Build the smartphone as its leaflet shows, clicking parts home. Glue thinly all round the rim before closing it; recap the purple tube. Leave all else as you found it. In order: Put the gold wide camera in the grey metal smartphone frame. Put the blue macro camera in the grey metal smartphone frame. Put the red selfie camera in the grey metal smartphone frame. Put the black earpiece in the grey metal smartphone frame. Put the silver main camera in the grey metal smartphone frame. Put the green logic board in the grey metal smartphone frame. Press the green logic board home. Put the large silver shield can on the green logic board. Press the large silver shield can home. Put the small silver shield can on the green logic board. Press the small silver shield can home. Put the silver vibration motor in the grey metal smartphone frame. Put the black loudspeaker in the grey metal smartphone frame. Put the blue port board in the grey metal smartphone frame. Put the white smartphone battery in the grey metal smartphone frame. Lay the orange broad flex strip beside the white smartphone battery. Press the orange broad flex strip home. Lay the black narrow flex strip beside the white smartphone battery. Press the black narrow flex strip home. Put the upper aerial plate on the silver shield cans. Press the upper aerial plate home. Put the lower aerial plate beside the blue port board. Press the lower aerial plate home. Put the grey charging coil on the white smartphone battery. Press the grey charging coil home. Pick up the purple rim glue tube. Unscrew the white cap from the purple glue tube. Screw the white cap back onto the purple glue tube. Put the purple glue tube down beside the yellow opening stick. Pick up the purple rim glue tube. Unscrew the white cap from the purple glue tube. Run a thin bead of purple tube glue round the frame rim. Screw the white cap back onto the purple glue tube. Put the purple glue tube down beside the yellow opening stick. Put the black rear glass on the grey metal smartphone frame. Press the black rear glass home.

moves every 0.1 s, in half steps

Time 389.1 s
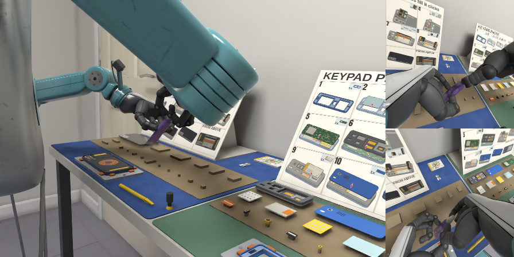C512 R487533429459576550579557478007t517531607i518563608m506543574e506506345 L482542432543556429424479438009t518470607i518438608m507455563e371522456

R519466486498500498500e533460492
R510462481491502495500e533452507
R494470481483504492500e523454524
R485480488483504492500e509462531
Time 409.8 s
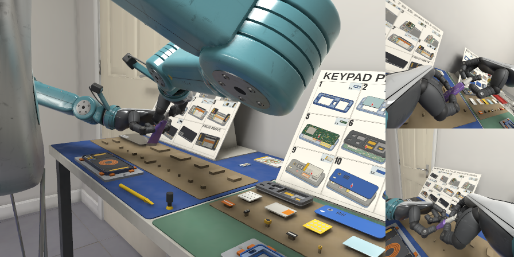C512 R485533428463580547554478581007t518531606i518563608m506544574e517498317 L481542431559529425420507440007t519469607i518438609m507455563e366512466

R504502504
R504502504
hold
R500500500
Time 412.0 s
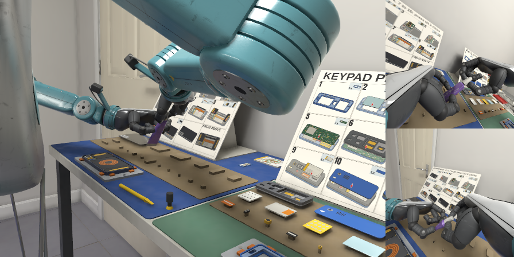C512 R485533428463580547554478581001t518534606i519557608m506544567e517498318 L481542431559529425420507440008t519469607i518438609m507455563e366512466

Ri501502500
Rt500498500i500503500
Rt500497500i500503500
Rt500496501
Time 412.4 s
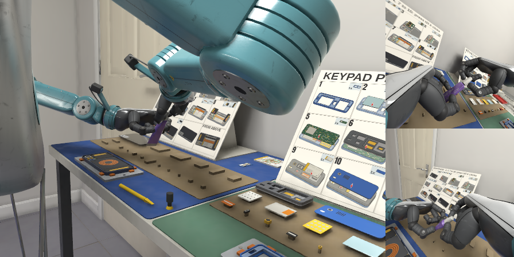C512 R485533428463580547554478581005t518532606i519560608m506544568e517498318 L481542431559528425420507440008t519469607i518438609m507455563e366512466

Rt500498500
Rt500501500i499502500m500500503
Ri499502499m500500505 Lt499486492i503517488
Rt499501500m500500505
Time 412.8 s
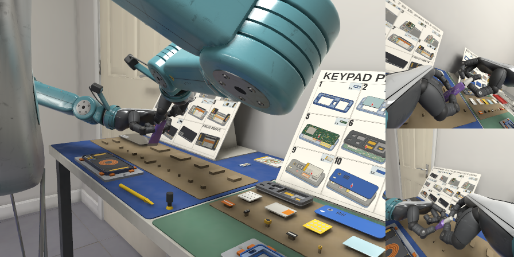C512 R485533428463580547554478581007t518531607i519562608m506544571e517498318 L481542431559529425420507440007t518469607i520438609m507455563e366512466

R498498500i499500500
R496496502i499500500
Rm500500501
hold
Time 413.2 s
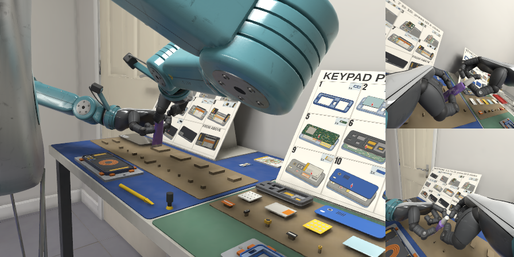C512 R485533429463580547554478581007t517531606i518563608m506544574e517498318 L481542431559529425420507440007t517469607i522439609m507455563e366512466

hold
Rt500505500i500495500
hold
Rt500503500i500495500 Lt501486493i499517489
Rt501498500i501495500
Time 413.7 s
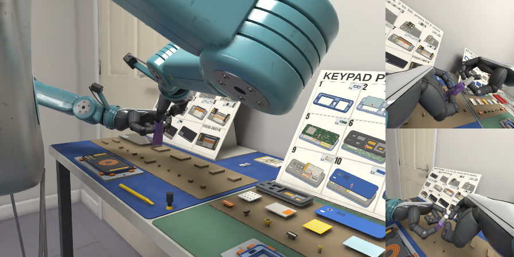C512 R485533429463580547554478581001t517535607i518558608m506544574e517498318 L481541431559528425420507440007t517469607i522438609m507455563e366512466

Ri501495500
Ri501495500
Rt500500499i500499499
Rt500503498i500498498m500500499
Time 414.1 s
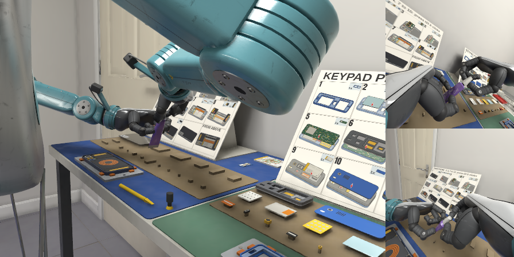C512 R485533429463580547554478581002t518532607i519554608m506544574e517498318 L481542431559528425420507440008t516469607i518438609m507455563e366512466

Rt500505498i500497497m500500497
Rt500504499
Ri501496498m500500497
Rm500500497
Rm500500497
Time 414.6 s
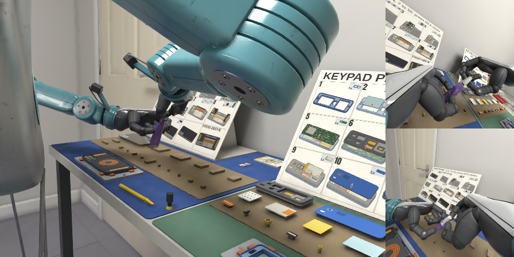C512 R485533429463580547554478581001t518534606i519555608m506544570e517498318 L481542431559528425420507440008t517469607i518438609m507455563e366512466

Rt500503498i501495497m500500497
Rm500500497
Rt500503499i500496498m500500498
Rt500501499i500499499m500500501
Rt500499500i500501500
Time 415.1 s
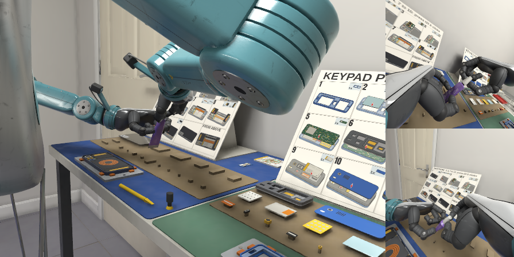C512 R485533429463580547554478581001t518534606i519555608m506544567e517498318 L481542431559528425420507440008t517469607i518438609m507455563e366512466

Rt500498500i500502500 Lt503485492
Rt500497500i500502500
Rt500497500i500503500
Rt500495501i499507500m500500501
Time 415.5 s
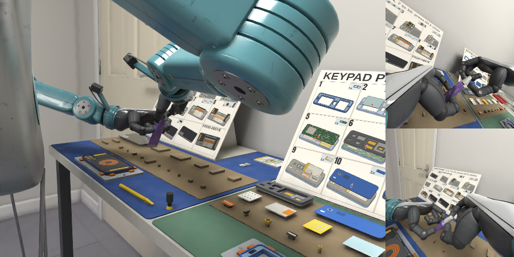C512 R485533429463580547554478581006t518531606i519559608m506544568e517498318 L481542431559528425420507440008t518470607i518439609m507455563e366512466

Rt500497500i499508499m500500504
Rt500499500i499505499m500500505
Rt500501500i500501500
Rm500500503
Rt500501500i500499500
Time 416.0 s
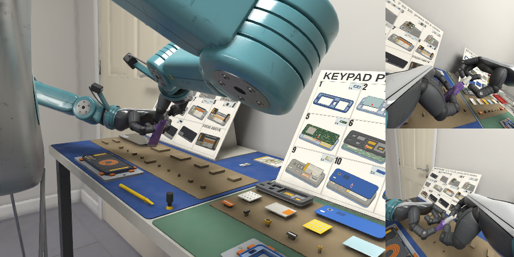C512 R485533429463580547554478581009t518530607i518564608m506544574e517498318 L481542431559529425420507440008t519470607i518439609m507455563e366512466

hold
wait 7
R500500502486494499500t500501500 Lt500485493i504517488
R501498506474488499500t500502499i500497499m500500499
R501498506478490500500t500502500i500498500m500500501
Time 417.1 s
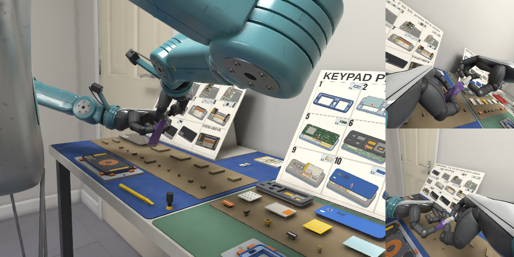C512 R485533429461584538551485585008t518530606i518564608m506544574e520493322 L481541431559529425420507440008t518470607i518439609m507455563e366512466

Rt500501499i500498499m499500500
R500500498t500504498i501496498m500500498
Rt499500500i500499500m499500500
Rt500502500i500497500m500500499
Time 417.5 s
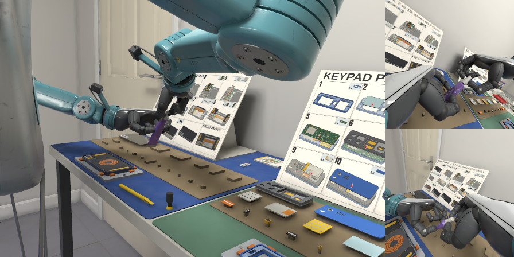C512 R485533429460585534549489586004t518533605i518560606m506543573e521491324 L481541431559529425420507440008t519470608i518439608m507455563e366512466

Rt501505499i501496499m500500497
Rt501507497i501494497
Rt500499501i500502501m500500502
hold
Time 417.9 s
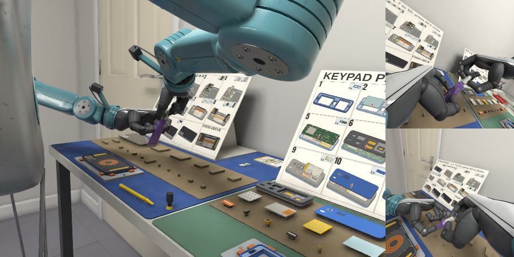C512 R485533429460585534549488586001t518535605i519558606m506543571e521491324 L481541431559529425420507440008t519470608i518439608m507455563e366512466

Rt499500500i500500501
Rt500503499i500496499m500500499
Rt500505498i500495498m500500497
hold
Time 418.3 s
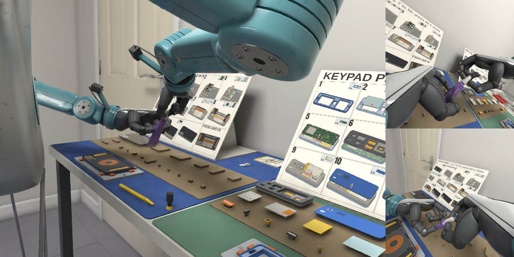C512 R485533429460585534549488586001t518534606i518558607m506543572e521491324 L481542431559529425420507440008t519470608i518439608m507455563e366512466

Rt500505498i500497499m500500497
Rm500500497
Rm500500497
R500500500m500500497
Ri501496498m500500497 Lt499485491i504516489
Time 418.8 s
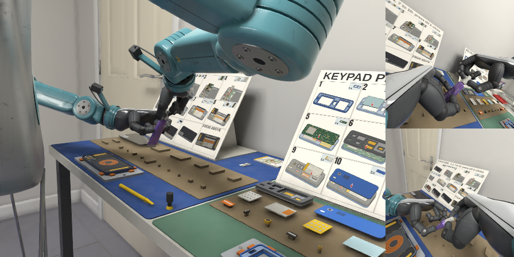C512 R485533429460585534549488586000t518535606i518558607m506543567e521491324 L481542431559528425420507440008t519470608i518439608m507455563e366512466

Rm500500497
hold
Rm500501498
hold
R500498500
R502496500
hold
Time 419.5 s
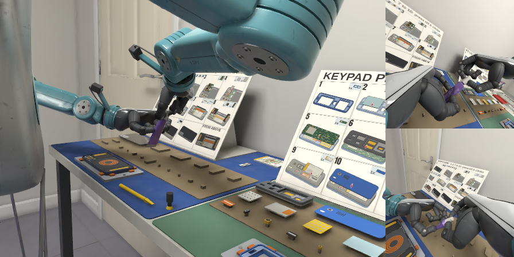C512 R485532429460585534549489586001t518535606i519558607m506544564e521491324 L482541431559528425420507440008t519470607i518439608m507455563e366512466

R502496500
R502494498
R500500500 L500500500
hold
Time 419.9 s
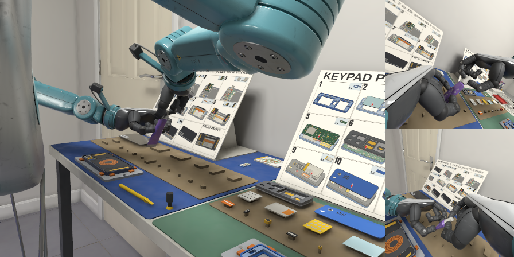C512 R485532429460585534549488586001t518535606i519558607m506544564e521491324 L482541431559529425420507440008t519470607i518439608m507455563e366513466

hold
hold
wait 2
R500500500507486493500
R500500502515470486500t501507497i501494498m500501499
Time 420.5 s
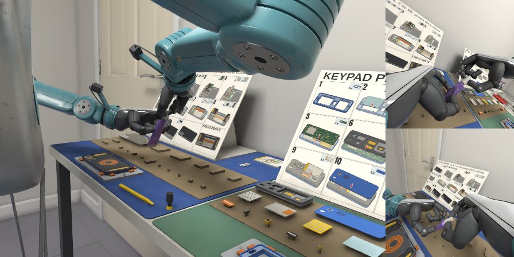C512 R485532429461585534546486588001t518535606i519558607m506544564e521490323 L482541431559528425420507440008t519470607i518439608m507455563e366512466

R500500502522450480500
R498500502528436475500i501494497
R498500502528436477500
R498498504528442479500
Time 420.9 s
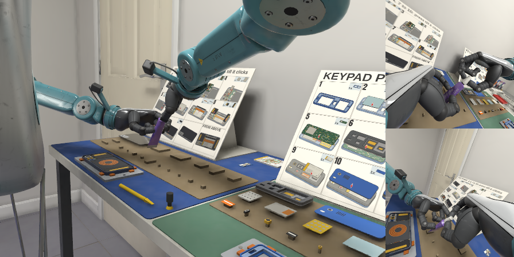C512 R484532429460585534505465594001t519536606i519558607m506545563e526477326 L481542431559529425420507440008t518470607i518439608m507455563e366512466

R502498504528444477500e505382582
R502498502529438473500
R498500498529430471500
R496500498529428471500
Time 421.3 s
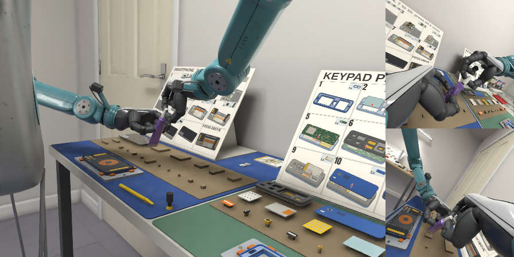C512 R485532430461585535459450576000t519536606i519557607m506545563e524458342 L482541431559528425420507440008t518470607i518439608m507455563e366513466

R496500498528434475500
R496498498522448480500
R496498498513464487500t499506497i501493496
Ri501494497
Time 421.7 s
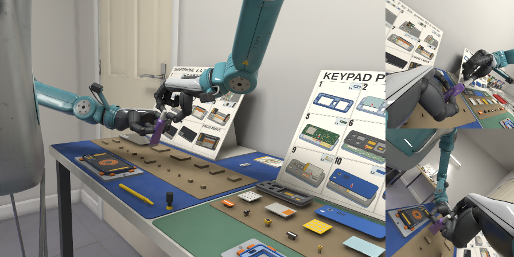C512 R485532430461585534427448545000t518537605i519556607m506545563e521457352 L482541431559529425420507440008t516470607i518439608m507455563e366513466

hold
R498500500500500500500i501494497
Rt500506497
hold
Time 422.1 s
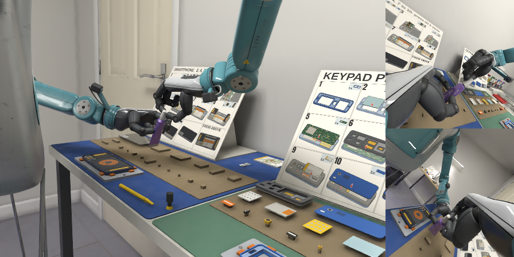C512 R485532430461586534426449543000t518538606i519556607m506545563e520457353 L481541431559529425420507440008t516470607i518438608m507455563e366512466

hold
R500500498t501503498i501496498
Rt501500500i500499500
Rt500499500i500501500
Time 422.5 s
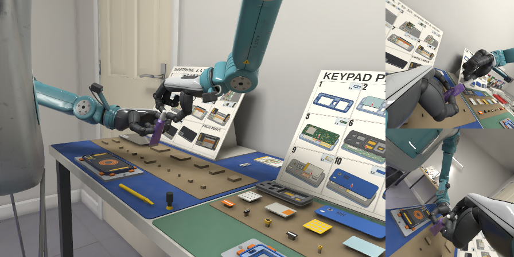C512 R485532430461586534426449544000t518537606i519555607m506545563e520457353 L481541431559529425420507440008t516470607i518438608m507455563e366512466

Rt500498500i500502500
Rt500497500i500503500
Rt500497500i499503500
Rt500495500i499506500m500499504
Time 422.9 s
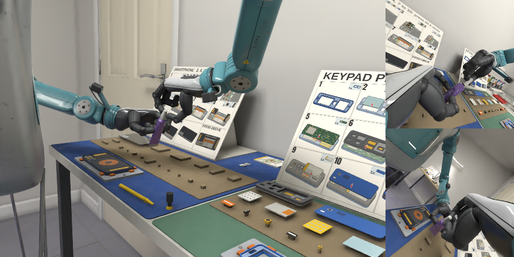C512 R484532429461586534426449544003t517534606i518559607m506545563e520457353 L482541431559529425420507440008t517470607i518439608m507455563e366512466

Ri499506500m500499506
Ri499504500m500500506
Ri500501500m500500506
Rm500500505
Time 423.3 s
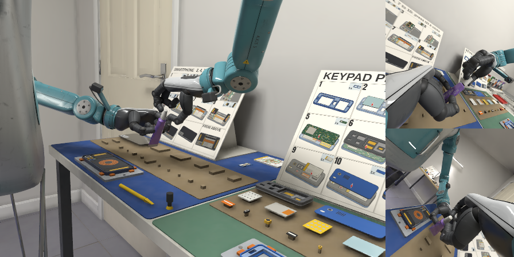C512 R484532429461586534426449544008t517531606i518564607m506544570e520457353 L482541431559529425420507440008t517470607i518439608m507455563e366512466

Rm500500502 Lt500485491i503516490
Rm500500502
hold
hold
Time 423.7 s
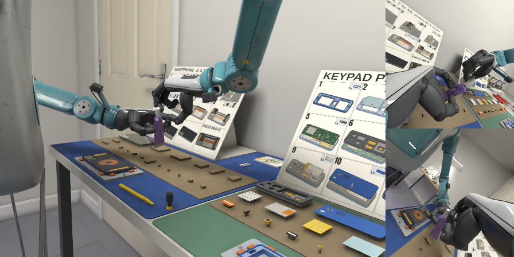C512 R484532429461586534426449544008t517531606i518564607m506544573e520457353 L482541431559529425420507440008t516469607i525439609m507455563e366512466

Rm500500501
R504492496
R508474485
R512466481500504502500m500500501 Lt502485491i496516490
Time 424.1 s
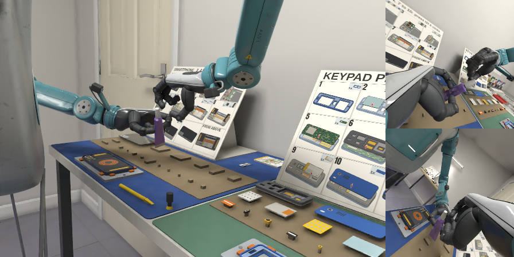C512 R486528428461585534426449544008t517531606i518564607m506544574e521455351 L482541431559528425420507440007t516469607i525439609m507455563e366512466

R508474481495514507500
R505486487491524511500
R503494494489530513500
R500498498490532515500
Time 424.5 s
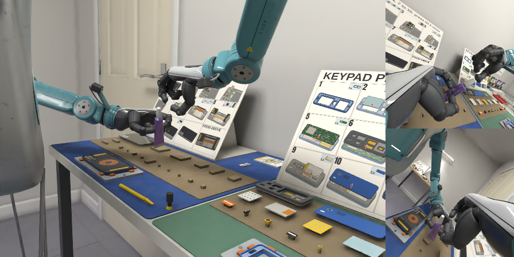C512 R487525426460585536439447559008t517531606i518564607m506544574e524452344 L482541431559529425420507440007t517469607i524439609m507455563e366512466

R500502498488534515500 Lt503485491i497516490
R500502498488534515500
R500500498488534515500
R500500498488534515500
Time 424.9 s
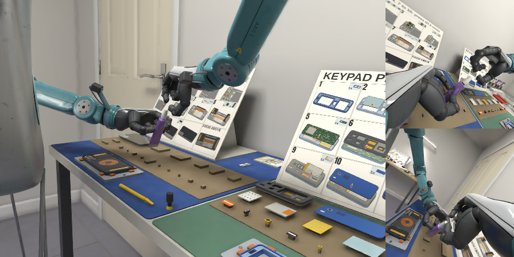C512 R487526425460584538462448576008t517531606i518564607m506544574e526455336 L482541431559529425420507440008t518469607i519438609m507455563e366512466

R500500498490534515500
R500502498490534515500
R500502498490534515500
R498500500490534515500
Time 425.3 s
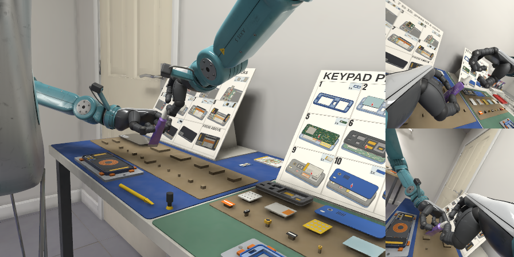C512 R486526425461583541488452587008t517531606i518564607m506544574e528463326 L482541431559529425420507440008t519469606i519438609m507455563e366512466

R496500498488532515500
R500502496487532513500
R502502496487534513500
R504502498489536513500
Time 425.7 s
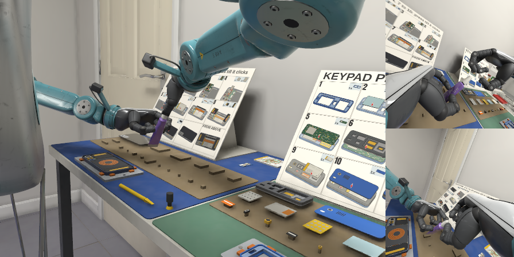C512 R486526425462583541514461591008t517531606i518564607m506544574e524484315 L482541431559529425420507440007t519469606i518438609m507455563e366512466

R502500500490536515500
R500500500490534515500
R500500500490534515500
R500502500489534513500 Lt501486494
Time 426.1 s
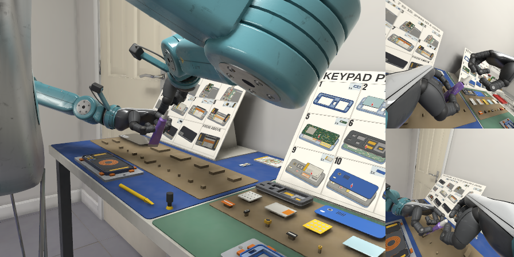C512 R486526424464582544540471587008t517531606i518564607m506544574e518496312 L482541431559529425420507440007t519469606i518438609m507455563e366512466

R498502500487534513500
R498500498488534515500
R498500498488534515500
R498502498487534513500
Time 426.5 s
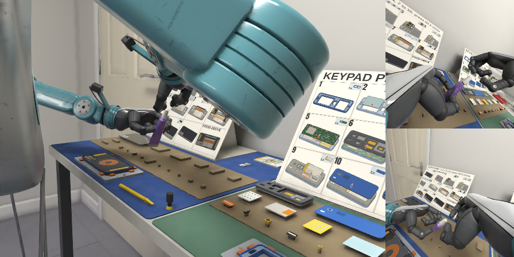C512 R486526424466582545563484576008t517531606i518564607m506544574e514503315 L482541431559529425420507440007t519469606i518438609m507455563e366512466

R498502500489534513500
R498502500489534513500
R500500500488534515500
R500500498488532515500
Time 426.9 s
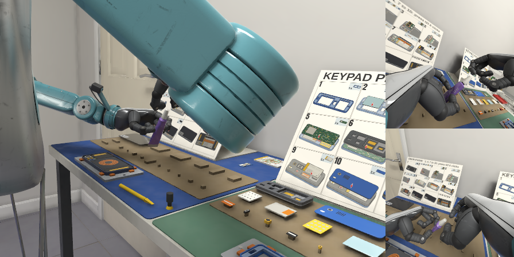C512 R486527424468583546581498559008t517531606i518564607m506544574e510508321 L482541431559529425420507440008t519469606i518438609m507455563e366512466

R498502498487530513500
R498502498489526509500 Li503518488
R498500500493520507500
R500500500496512504500
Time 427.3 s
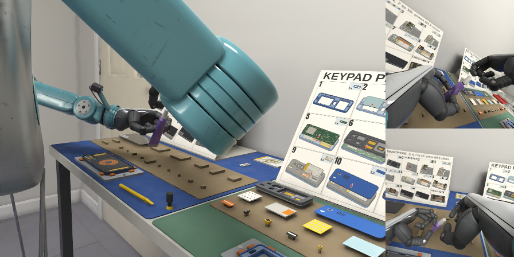C512 R486527424470583546589507544008t517531606i518564607m506544574e508510327 L482541431559529425420507440008t519469607i519438609m507455563e366512466

R500500500498506502500
hold
hold
hold
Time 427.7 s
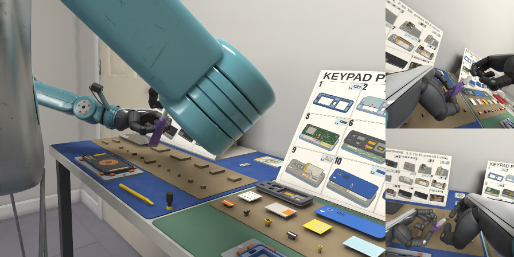C512 R486527424471584546590508543008t517531606i518564607m506544574e507510328 L482541431559529425420507440008t519469607i519438609m507455563e366512466

hold
hold
hold
R501506510490500505500
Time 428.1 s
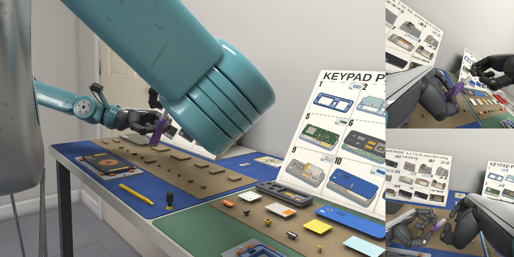C512 R486527424470584546590508543008t517531606i518564607m506544574e507510328 L482541431559529425420507440008t519470607i519438609m507455563e366512466

R502510518481500510500
R500516522479498510500
R496520521485498508500
R492522515
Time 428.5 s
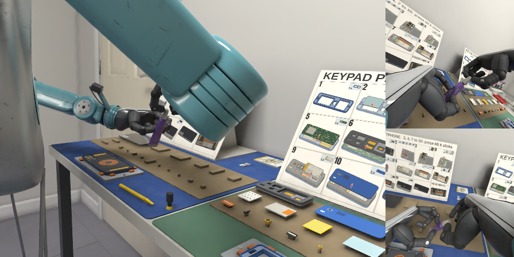C512 R485531428465587535589519542008t517531606i518564607m506544574e507509336 L482541431559529425420507440008t519470607i519439609m507455563e366512466

R491522509
R492514505
hold
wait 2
Rt500504501i500495501
